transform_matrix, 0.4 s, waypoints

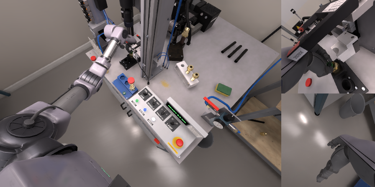R 7 -413 589, -67 -19 -71, 73 -5 -68, 96, tips 15 -12 123, 26 106 124, 5 106 125, -16 106 122, -40 102 103. L 631 476 964, 0 0 -100, -96 27 0, 14, tips 15 -30 124, 21 -59 126, 5 -59 125, -12 -43 56, -28 -40 51. Base. Head 40 68. Camera 204 36 1635, 29 24 -93, 64 -77 0
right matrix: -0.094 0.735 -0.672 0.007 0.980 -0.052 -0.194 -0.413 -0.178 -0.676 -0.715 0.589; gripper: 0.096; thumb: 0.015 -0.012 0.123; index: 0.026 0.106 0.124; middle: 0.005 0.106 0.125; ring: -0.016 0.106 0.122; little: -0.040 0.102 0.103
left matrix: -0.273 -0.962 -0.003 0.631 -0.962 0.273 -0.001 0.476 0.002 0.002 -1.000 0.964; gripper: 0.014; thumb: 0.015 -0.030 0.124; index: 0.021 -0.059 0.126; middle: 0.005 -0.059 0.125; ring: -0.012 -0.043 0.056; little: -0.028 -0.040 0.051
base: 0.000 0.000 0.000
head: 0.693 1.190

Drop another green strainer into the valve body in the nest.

right matrix: -0.094 0.735 -0.672 0.007 0.980 -0.052 -0.194 -0.414 -0.178 -0.676 -0.715 0.589; index: 0.026 0.105 0.124
left matrix: -0.270 -0.963 -0.003 0.631 -0.963 0.270 -0.001 0.475 0.002 0.002 -1.000 0.959; gripper: 0.000; thumb: 0.015 -0.031 0.124; index: 0.021 -0.058 0.126; little: -0.027 -0.039 0.051
head: 0.690 1.189
